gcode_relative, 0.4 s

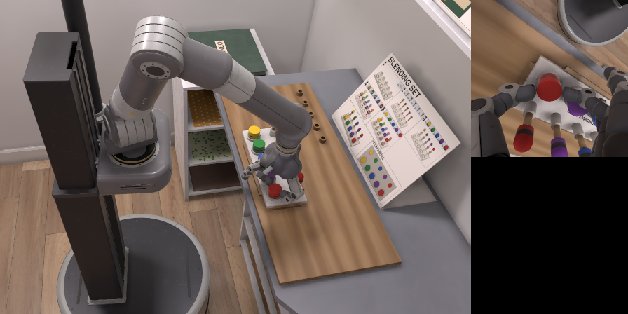R 465 -119 56, -2 3 -100, -59 80 3, 39, tips 0 -33 158, 30 95 176, 0 29 160, -30 94 176. Base. Camera 179 -943 1098, 13 67 -73, 99 -12 7

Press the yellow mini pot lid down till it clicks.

G91 G1 X-0.4 Y0.1 Z22.9 A0.0 B0.0 C0.0 S43.9
M100 (thumb) 0.0 -0.9 -0.1
M100 (index) 0.0 21.9 -12.5
M100 (middle) 0.0 1.0 0.0
M100 (ring) 0.0 19.4 -11.4
